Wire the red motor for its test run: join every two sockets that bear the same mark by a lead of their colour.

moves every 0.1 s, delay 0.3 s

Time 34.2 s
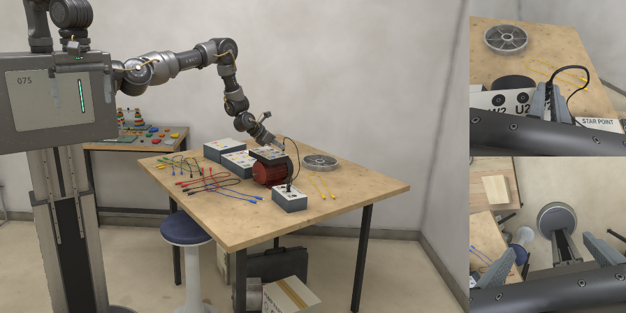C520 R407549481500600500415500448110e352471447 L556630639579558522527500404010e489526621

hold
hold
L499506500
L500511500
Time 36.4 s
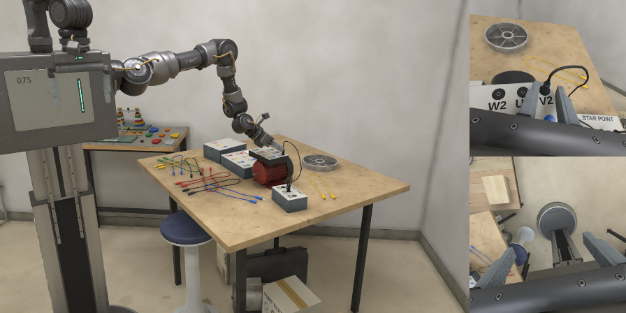C520 R407549481500600500415500448110e352470447 L553629638579557522527500404026e488524622

L503480493
hold
L501500500
hold
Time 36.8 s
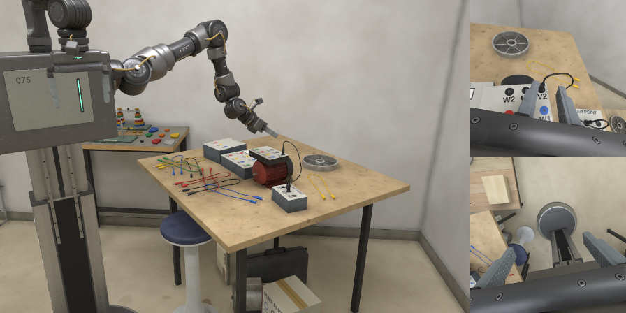C520 R406549481500600500415500448110e352471447 L547613635579557522527500404029e480509625

hold
hold
hold
hold
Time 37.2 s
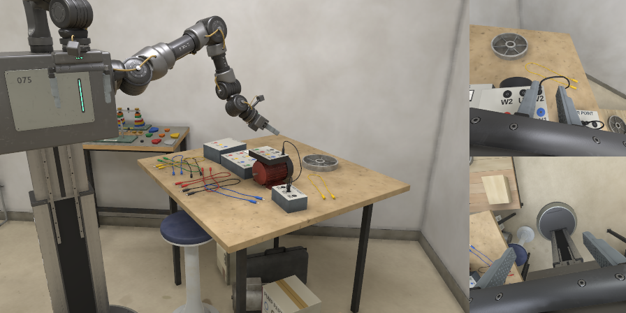C520 R407549481500600500415500448110e352471447 L548611634579558522527500404029e479507625

hold
hold
hold
hold
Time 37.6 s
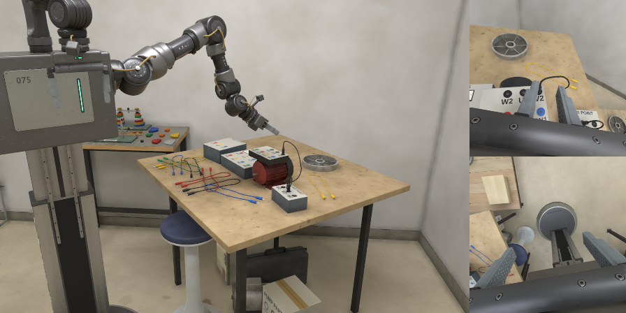C520 R407549481500600500415500448110e352471447 L547611634579557522527500404029e479507625

B500500503
B500500512
B500500526
L499500502 B500500540
R500500502 L499500503 B500500553
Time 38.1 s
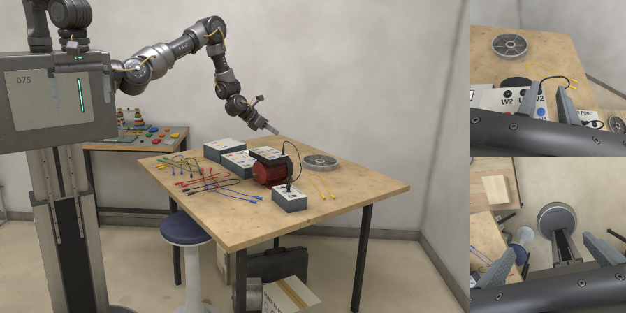C520 R407549481500600500415500448110e353471447 L547611634579557522527500404029e479507625

L499500503 B500500562
R500500502 L499500502 B500500570
L499500501 B500500576
B500500579
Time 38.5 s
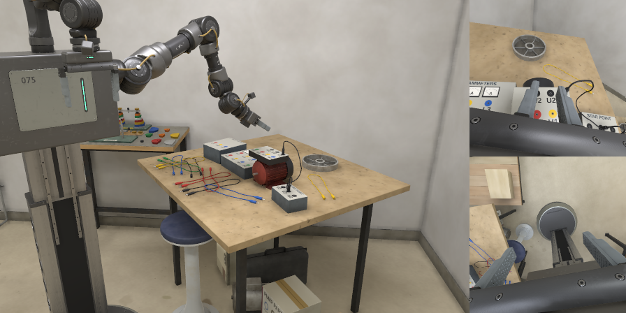C520 R413549487500600500420500439110e362471447 L537611654576557530537500407029e469507637

L499500501 B500500580
B500500578
B500500573
B500500565
